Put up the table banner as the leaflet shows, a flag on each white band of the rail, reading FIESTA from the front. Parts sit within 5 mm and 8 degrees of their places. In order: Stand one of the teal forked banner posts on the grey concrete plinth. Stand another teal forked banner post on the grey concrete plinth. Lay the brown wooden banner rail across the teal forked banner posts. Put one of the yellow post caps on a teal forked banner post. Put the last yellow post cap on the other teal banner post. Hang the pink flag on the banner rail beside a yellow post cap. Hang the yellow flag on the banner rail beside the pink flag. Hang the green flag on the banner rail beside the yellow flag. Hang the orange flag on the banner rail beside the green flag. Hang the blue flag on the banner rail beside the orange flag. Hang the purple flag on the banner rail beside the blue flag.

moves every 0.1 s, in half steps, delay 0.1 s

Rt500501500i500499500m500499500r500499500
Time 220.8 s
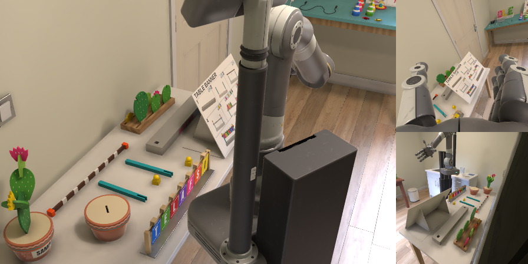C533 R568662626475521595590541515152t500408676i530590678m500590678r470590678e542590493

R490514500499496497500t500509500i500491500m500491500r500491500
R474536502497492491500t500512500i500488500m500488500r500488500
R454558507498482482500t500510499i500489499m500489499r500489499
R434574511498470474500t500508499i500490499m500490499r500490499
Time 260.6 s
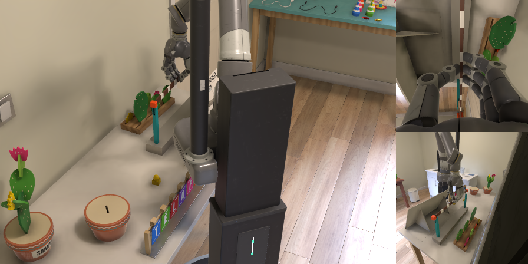C533 R481732710495600503409494541000t500485675i530508678m500509678r470510678e529605641

R497510501500504500500
R497512501
R500510500500502500500
R502510501
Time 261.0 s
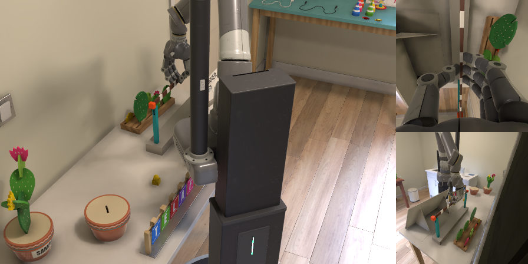C533 R480734710495600503410494543000t500485675i530508678m500509678r470510678e528606642

R502510501
R500512500
R501512498
R501510498
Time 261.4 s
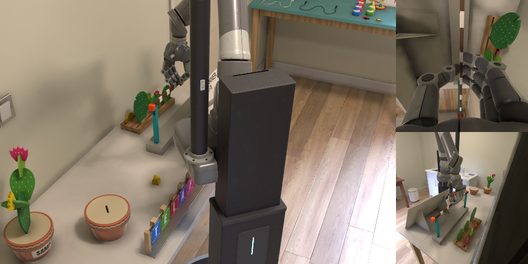C533 R481736710495600503410494544000t500485675i530508678m500509678r470510678e528607643

R500510500
R499510502
R500510500
R500510500
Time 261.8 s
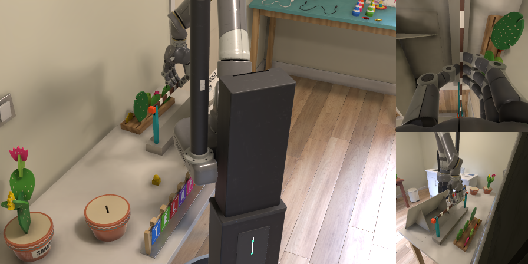C533 R481739710495600503410494544000t500485675i530508678m500509678r470510678e528608645

R500510500
R500510500
R500510500
R500510500
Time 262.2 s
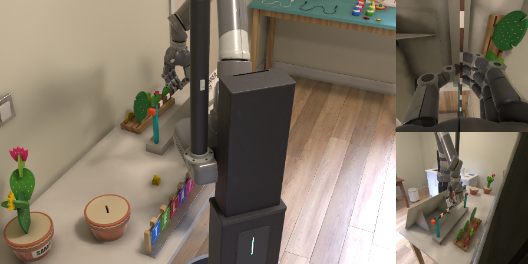C533 R481741710495600503410494544000t500485675i530508678m500509678r470510678e527609646

R500510500
R500510500
R500506500
hold
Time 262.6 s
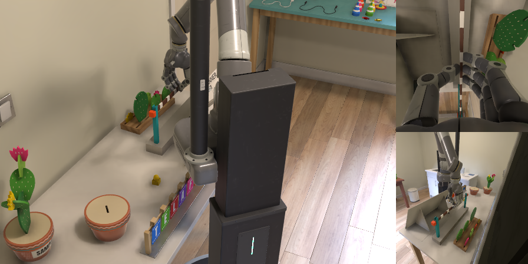C533 R481743710495600503410494544000t500485675i530508678m500509678r470510678e527610647

hold
Rt500515493i500489496m500490496r500494498
Rt500503501i500508504m500504502r500506502
Rt500473509i500544509m500528508r500555507
Rt500445508i500586498m500566504r500584497
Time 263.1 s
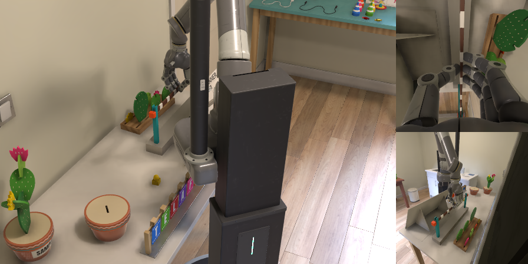C533 R481743710495600503410494544004t500485677i530513680m500512680r470515680e527610647

Rt500429499i500601476m500571497r500591481
Rt500451495
Rt500471493i500534479m500524493r500526486
Rt500484494i500513490r500515488
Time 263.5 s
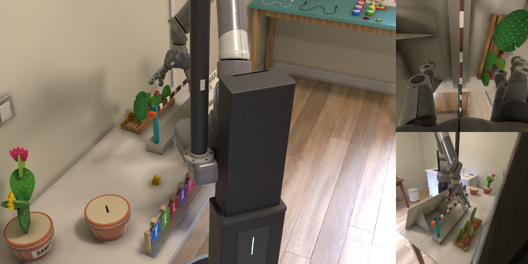C533 R481744710495600503410494544141t500420681i530616664m500584680r470612667e527610647

Rt500488495r500511491
R501496498t500499497m500496499
R499482497t500509499m500489500
R496470492498498499500t500510499m500489499
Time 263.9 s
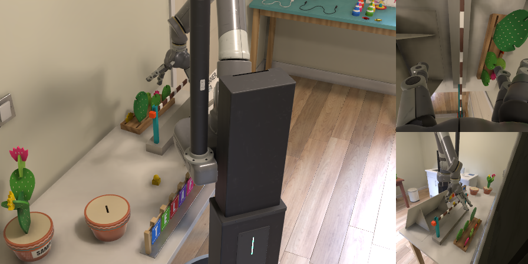C533 R481743710495600503410494544151t500411677i530625657m500586679r470624658e527610647

R492470480496492499500t500510499m500489499
R486476466497486497500t500508499m500489499
R478482452495480496500t500507500m500488500
R470486441491474495500t500507500m500487501
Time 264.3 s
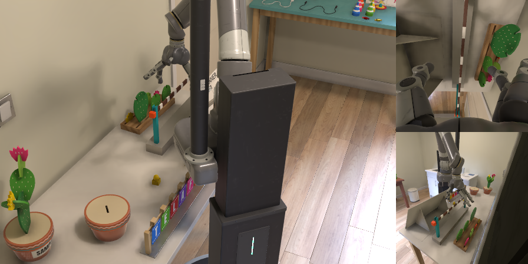C533 R478737704496600500407496537123t500424676i530625657m500570678r470624657e527606643

R465492429490466492500t500507500m500487501
R463498422489462490500t500508500m500488500
R464504420489460490500t500508500m500489500
R467510419488458492500t500509500m500489500
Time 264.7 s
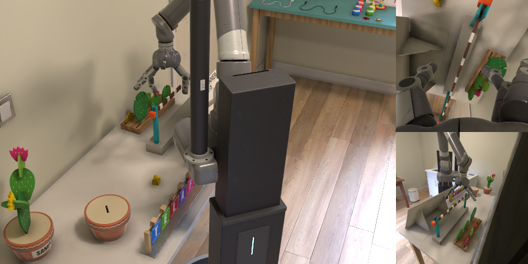C533 R471735688503600493401504510100t500432676i530625657m500555678r470624657e524604639

R471514418486458493500t500509500m500488500
R474516417484460492500t500510500m500488500e482510515
R477520418484460490500t500510500m500488500e479514518
R480522421484460490500t500510500m500489500
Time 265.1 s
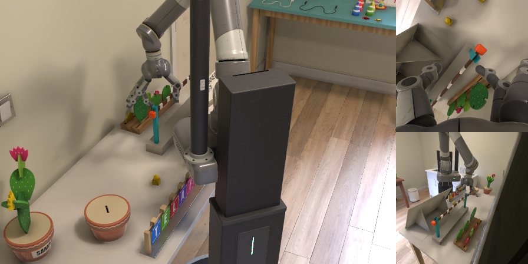C533 R465739669513598486403510477076t500442676i530625657m500541678r470624657e519605639

R484526418484462492500t500509500m500494500
R488530411480460491500t500511500m500499501
R494532411480458489500t500512500m500499500
R492534417481460487500t500512500m500500499
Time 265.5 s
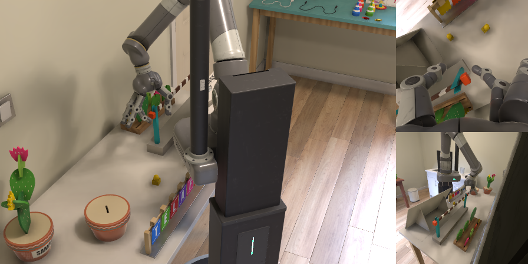C533 R462745648528594479418511443054t500455676i530625657m500533678r470624657e510610645

R494538420479460487500t500501499m500498499
R496540420477460486500t500505499i500498501m500489498r500498502
R499544422478460484500t500505499i500500499m500499500r500501500
R501548424478462484500t500505500i500501499
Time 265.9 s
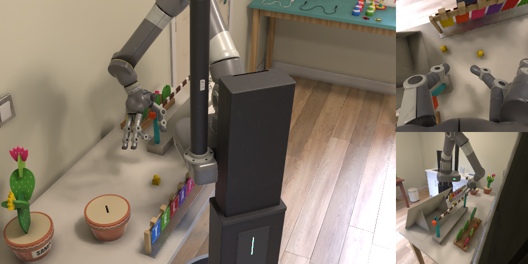C533 R462753633543587476438509422043t500460676i530623658m500527677r470624658e500618649

R499552428479464482500t500505500m500505501
R499554434481466483500t500505499i500498502m500493498r500498501
R500554445482472485500t500502500i500500501m500501500r500501499
R498548455485478488500m500502501r500504497
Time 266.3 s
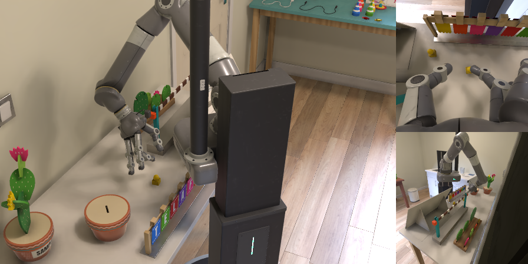C533 R462766616563574477465501406037t500467675i530624658m500527677r470620661e477638653

R498540470489486494500r500505496
R496532480492492497500
R499518489
hold
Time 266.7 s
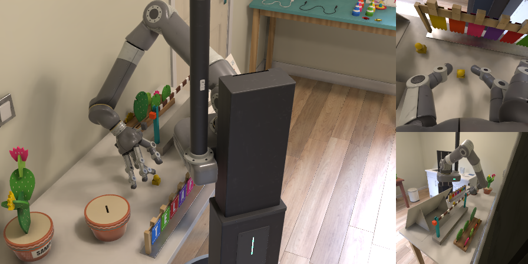C533 R462773611567570478472496404041t500466676i530624658m500531678r470624657e471646653

R500500500
hold
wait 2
R500502500
R500522500
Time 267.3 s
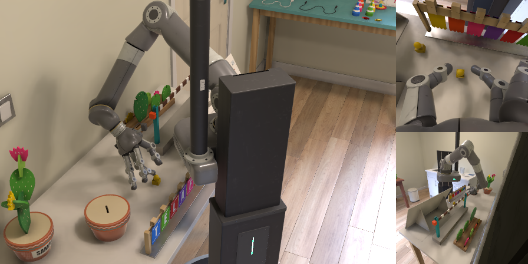C533 R462773611567571478472496404041t500466676i530624658m500531678r470623658e470646653

R500542500
R498550499
R500550500
R500542500
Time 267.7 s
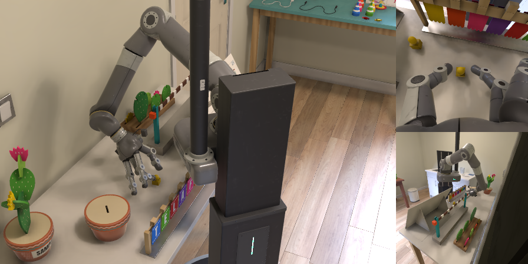C533 R462781611567571477472496404041t500466676i530624658m500531678r470623658e467653654

R500532500e495530509
R500518500e501518509
Re502506505
hold
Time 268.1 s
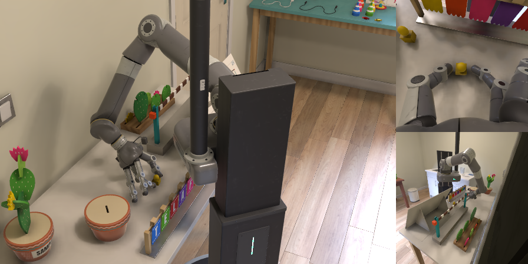C533 R462788611567571478472496404041t500466676i530624658m500531678r470623658e466659655

Rt500503501m500495500r500501499
Rt500511500m500488500
R500500500498502499500t500512500
Rt500503499m500496499
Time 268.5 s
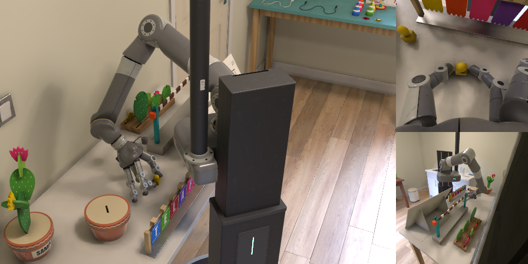C533 R462788611567571478472496404034t500469676i530624658m500526678r470623659e466659655

Rt500509497i500498501m500487495r500499500
Rt500514495i500494505m500478491r500495504
Rt500509498i500491507m500487496r500492506
Ri500493506r500493505
